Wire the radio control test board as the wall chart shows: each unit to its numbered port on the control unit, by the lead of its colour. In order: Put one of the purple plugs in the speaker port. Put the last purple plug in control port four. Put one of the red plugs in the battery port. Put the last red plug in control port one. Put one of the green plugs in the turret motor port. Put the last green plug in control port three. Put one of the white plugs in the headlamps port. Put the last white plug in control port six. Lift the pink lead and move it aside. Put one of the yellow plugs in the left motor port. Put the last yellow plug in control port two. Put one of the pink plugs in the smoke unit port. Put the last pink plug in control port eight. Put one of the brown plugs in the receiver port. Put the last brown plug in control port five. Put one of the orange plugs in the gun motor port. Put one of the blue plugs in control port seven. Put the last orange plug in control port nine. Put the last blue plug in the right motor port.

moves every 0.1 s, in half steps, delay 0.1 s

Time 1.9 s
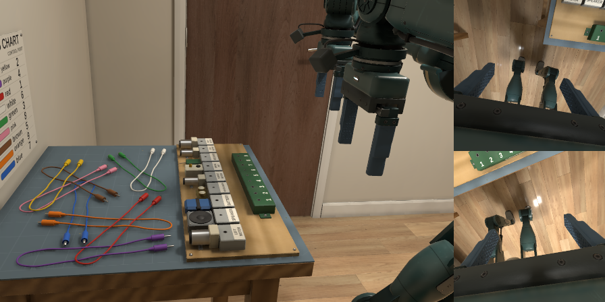C522 R561554462501600500496500600110e593510530 L552554382499600500496500600110e579510311

hold
R500494500 L500494500
R500482500e500482500 L500482500e500482500
R500468500e500466500 L500468500e500466500
R500464500e500460500 L500464500e500460500
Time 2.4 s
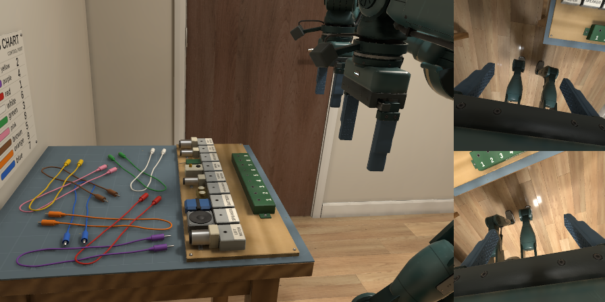C522 R561551462501600500496500600110e593509530 L552551382499600500496500600110e579508311

R500474500e500472500 L500474500e500472500
hold
hold
hold
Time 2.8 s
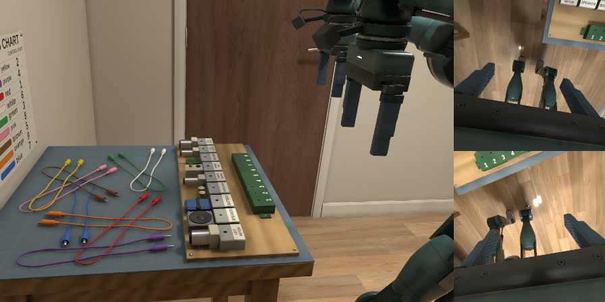C522 R561547462501600500496500600110e593502530 L552547382499600500496499600110e579502311

hold
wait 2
B501497503
B503494509
B506489515
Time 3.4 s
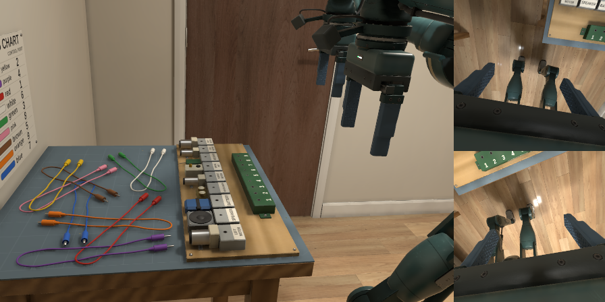C522 R560547462501600500495500600110e592503530 L552547382499600501495499600110e579502312

B508486519
B510482524
B511478529
B513475534
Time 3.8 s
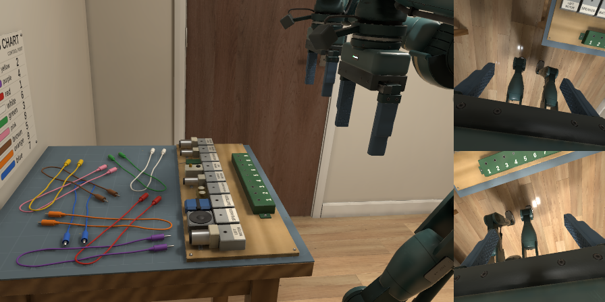C522 R554547462501600500489500599110e583503532 L551547382499600500489499599110e581502313

B515472538
B517470542
B519467545
B520466547
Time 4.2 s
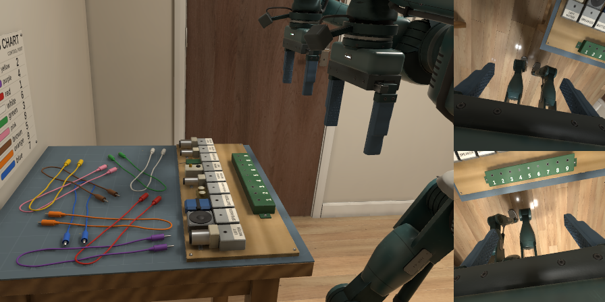C522 R541547462501600500478500597110e563503535 L547547382499600500478499598110e585502317

B520464550
B521463552
B521462552
B522462553
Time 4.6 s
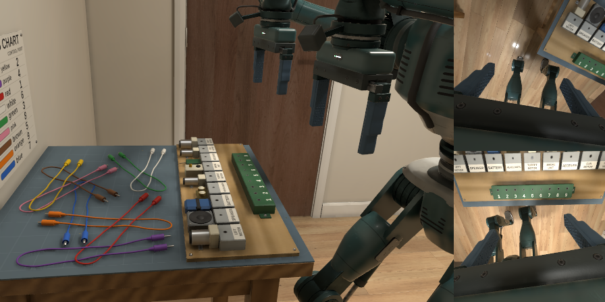C522 R525547460501600500463500593110e537503535 L543547382499600500464499593110e590502323

B522461554
R500500500 B522462552
B521463551
B520464550
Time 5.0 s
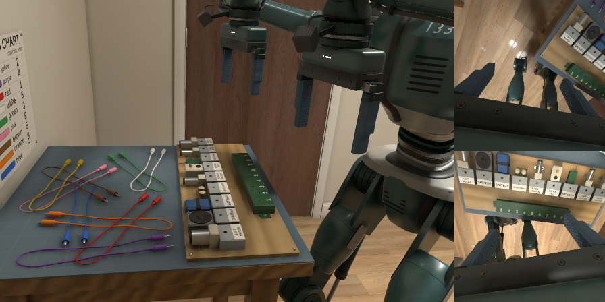C522 R508547455501600501449500586110e508503531 L539547381499600500450499586110e594502330

B519466547
B518468545
B517470542
B515473538
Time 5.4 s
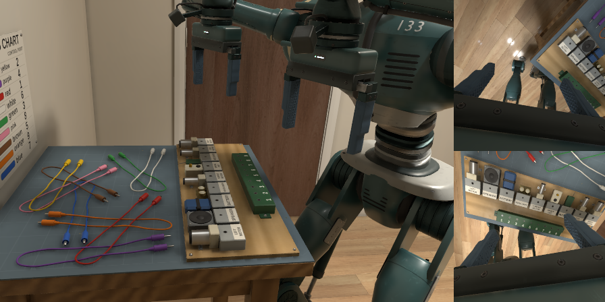C522 R495547449501600501438500578110e484503524 L535547379499600500438500579110e597502337

B513475533
B511478529
B510482524
B508486519
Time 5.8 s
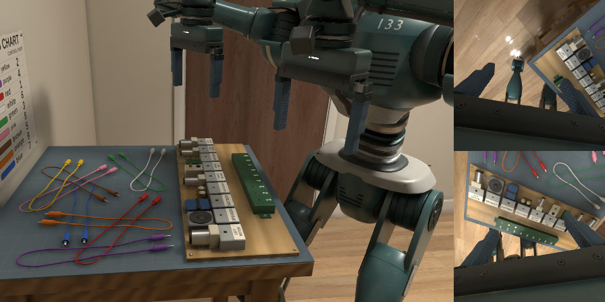C522 R486547444500600501431500572110e467503517 L533547378499600500431500572110e599502342

B505490514
B503494509
hold
hold
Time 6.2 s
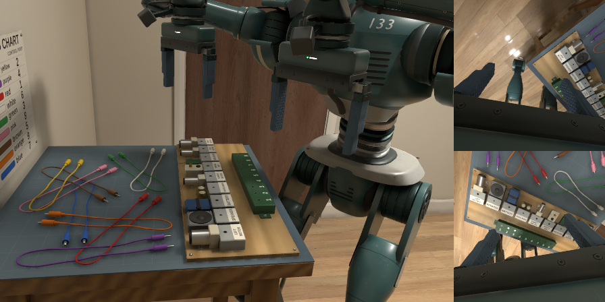C522 R483547441500600501428500569110e460503513 L532547378499600500428500570110e599502345

hold
hold
hold
R500500500500502500460 L501500498
R500500500501512498460 L512502491
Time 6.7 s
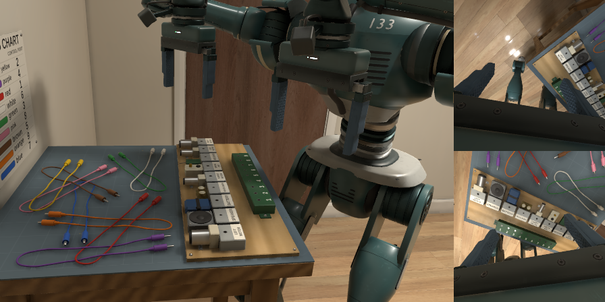C522 R483547441500600501428500570110e459503513 L532547378499600500428500570110e599502345

R499502497503526495460 L525506480
R499508490505548491460 L547512463
R497514485506566490460 L565516447
R496520479510578487460 L574518439
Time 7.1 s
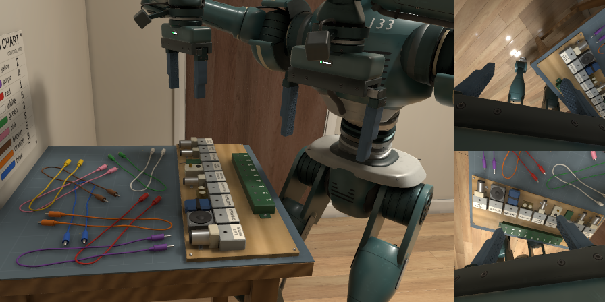C522 R483548441504600502443501582082e459503512 L537548373499600500428500570110e606504343

R493526475512584486460e497500482 L578520437
R493530473514586487461e498498476 L582520434
R492530470518586489500e497498473 L585520433
R492530470519584490500 L581520436
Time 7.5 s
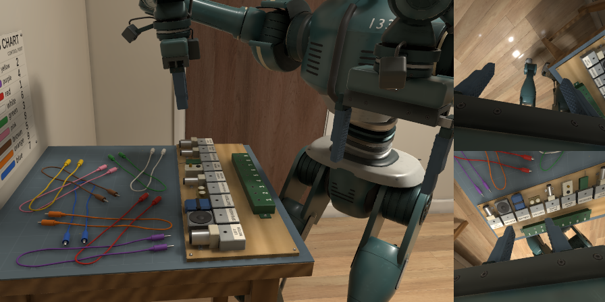C522 R481553436515599505500495600046e458503507 L553552360499600500428499570110e627510342

R490532469522584490500 L577520438
R491536467526582492500 L568516447
R491536467527582493500 L556512456
R491536467529582494500 L540510467
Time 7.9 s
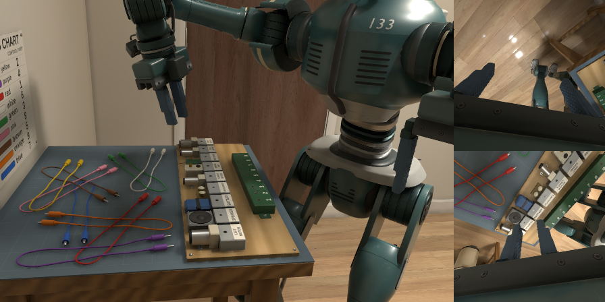C522 R480560429526596509556477579025e458504500 L570556347499600500428499570110e645514347

R490538466532582493500e502502457 L525506480
R491540464534580494500 L512502491
R491540464535580495500
R491542467540578495500
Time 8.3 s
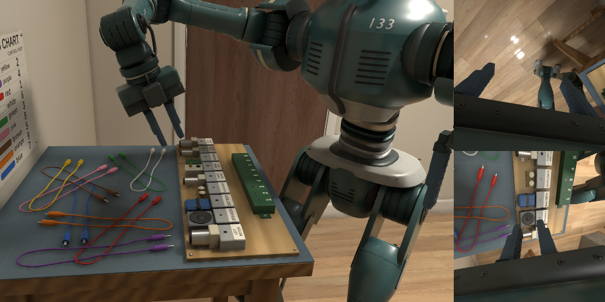C522 R478568422537592512588461527025e458506490 L576557342499600500428499570110e650516349

R490544466541578496500
R491546464543576497500
R491546464545574498500
R492548465547572499500
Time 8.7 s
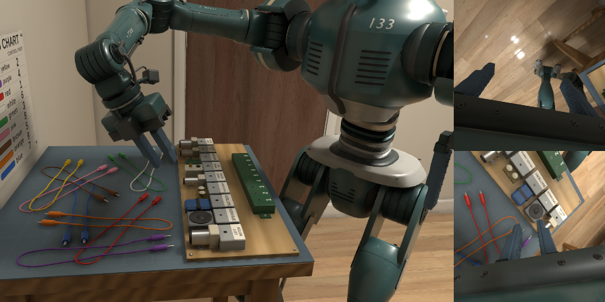C522 R476578414548586515584460463025e459511479 L576557342499600500428500570110e650516349

R491550467549570499500
R490554469551568500500
R491556472548562500500
R494554478537546500500
